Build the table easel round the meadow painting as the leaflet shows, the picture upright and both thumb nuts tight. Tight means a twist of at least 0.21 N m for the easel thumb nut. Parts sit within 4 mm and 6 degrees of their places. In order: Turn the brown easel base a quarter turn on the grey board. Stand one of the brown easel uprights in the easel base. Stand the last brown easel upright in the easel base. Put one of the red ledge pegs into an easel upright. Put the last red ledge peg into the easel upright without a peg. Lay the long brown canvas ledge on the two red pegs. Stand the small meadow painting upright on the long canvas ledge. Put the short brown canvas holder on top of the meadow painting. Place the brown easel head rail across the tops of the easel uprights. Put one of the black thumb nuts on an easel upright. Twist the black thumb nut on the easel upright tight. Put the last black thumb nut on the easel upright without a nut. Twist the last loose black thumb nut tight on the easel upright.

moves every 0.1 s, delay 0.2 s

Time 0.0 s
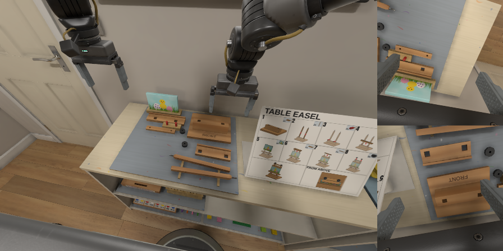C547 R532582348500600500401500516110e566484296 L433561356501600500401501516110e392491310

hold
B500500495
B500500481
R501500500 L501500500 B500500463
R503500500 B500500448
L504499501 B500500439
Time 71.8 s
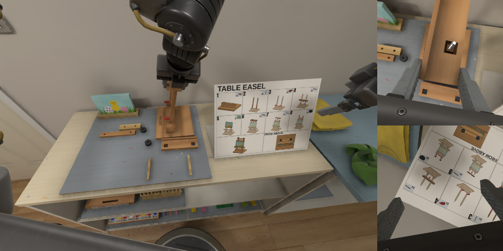C547 R605562340509582557427544448110e639502255 L485564361480581555598518510050e448479309

L493536500e504515516
L493535500e505515515
L494535498e506517516
L493535498e506519516
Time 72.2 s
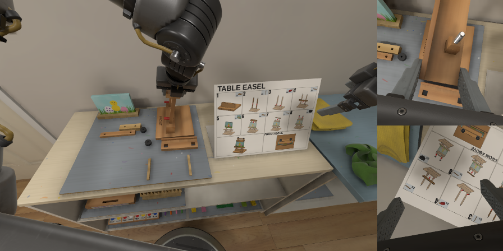C547 R605562340509582557427544448110e639502255 L483577361480581555598518510050e449485315

L494535499e506520516
L493536499e507521516
L493535499e507522516
L493534499e507522515
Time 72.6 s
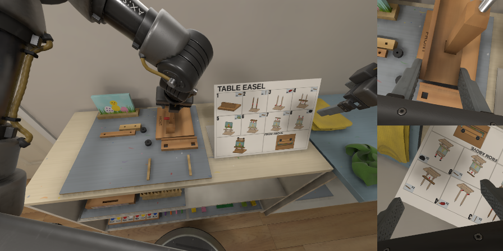C547 R605562340509582557427544448110e639502255 L480591361480581555598518510050e451493322

L495527499e506519512
L496520499e505514508
L498513499
L498508499
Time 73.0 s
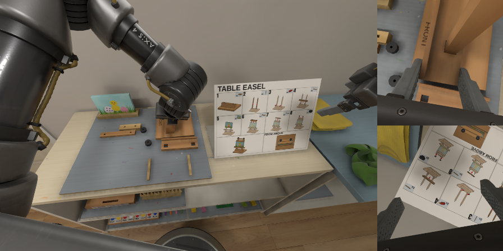C547 R605562340509582557427544448110e639502255 L478603360480581555598518510050e454501327

L499504500
hold
hold
hold
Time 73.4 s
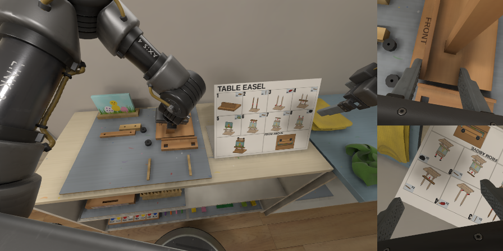C547 R605562340509582557427544448110e639502255 L477606360480581555598518510050e454503328

hold
L500500500500501500515
hold
hold
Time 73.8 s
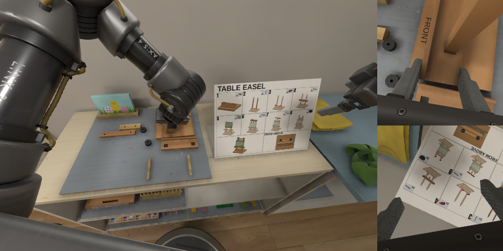C547 R605562340509582557427544448110e639502255 L477606360480581555598518510050e454503328

hold
L501495497
L502486491500499500500
L504480486
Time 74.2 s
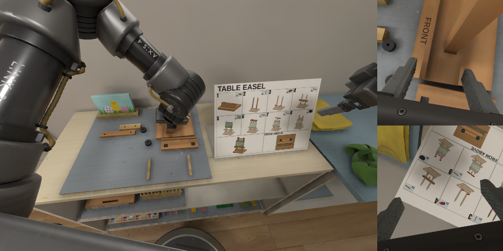C547 R605562340509582557427544448110e639502255 L477606360480581555598518509065e454502328

L504480485
L504485490
hold
hold
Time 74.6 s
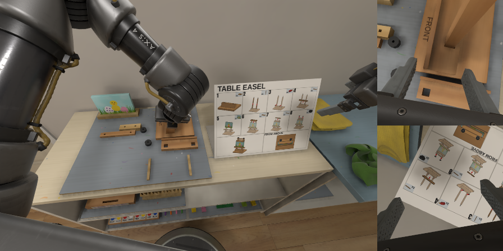C547 R605562340509582557427544448110e639502256 L479598356480581555598518510065e455496324

hold
hold
L500499499
R500495500e500495500 L500495499e502493498
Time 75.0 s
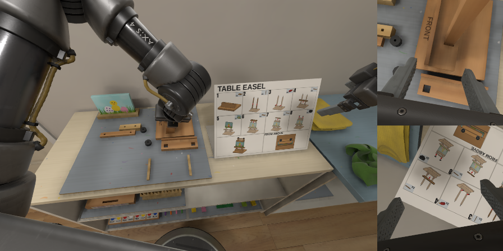C547 R605562340509582557427544448110e639502255 L479597355480581555598518510065e455496323

R500487500e500487500 L500487500e502486499
R500479500e500479500 L499479500e500479499
R499473499e499476499 L499473500e498475499
R499473499e499476499 L499473500e498475498
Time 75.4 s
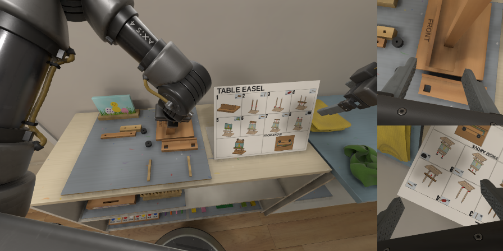C547 R605561340509582557427544448110e639503255 L479597355480581555598518510065e455496323

R500475500e500477500 L500475500e499477499
R500477500e500478500 L500477500e500478500
R500478501e500478500 L501478500e501478500
R500483500e501480501 L500483500e503481502
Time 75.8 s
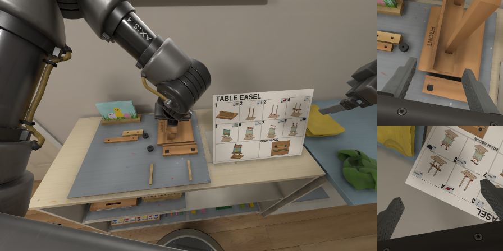C547 R605560340509582557427544448110e639501255 L479596355480581555598518510065e454494322

R500490500e501486501 L500491500e503489503
hold
R500501500 L500500500
hold
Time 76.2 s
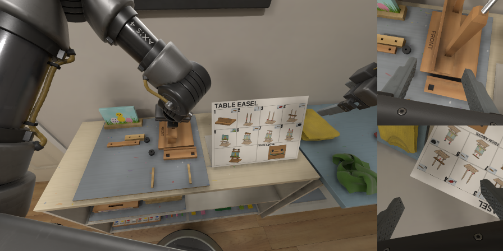C547 R605562340509582557427544448110e639502256 L479598355480581555598518510065e455496323

hold
hold
L486498498499492497475
L470497498497483494500
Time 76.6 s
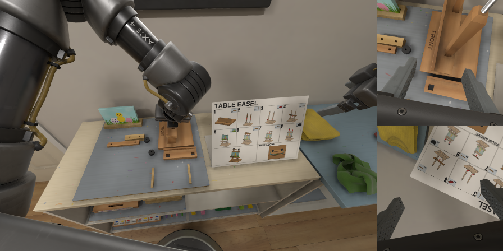C547 R605562340509582557427544448110e639502256 L479597355480581555598517511065e455495323

L454495501496476492500
L444493506495473491500
L439492512494472490500e434496500
L439493517494473490500e433500496
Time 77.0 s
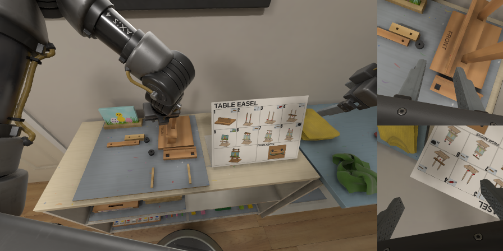C547 R605562340509582557427544448110e639502255 L460595356473587542590508542040e438494325

L442494520494474491500e437505495
L443495523495475491500e443509494
L445496527495475491500
L446499530495475491500
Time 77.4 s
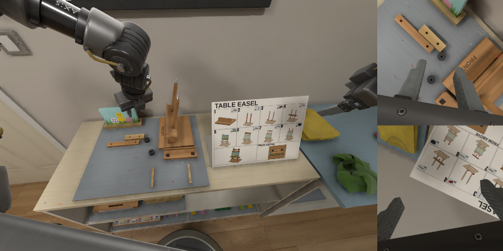C547 R605562340509582557427544448110e639502255 L439593363473593526573502569040e412495323

L449502532495475490500
L451506535496474490500e473528506
L455511538496473489500
L459517539496472489500
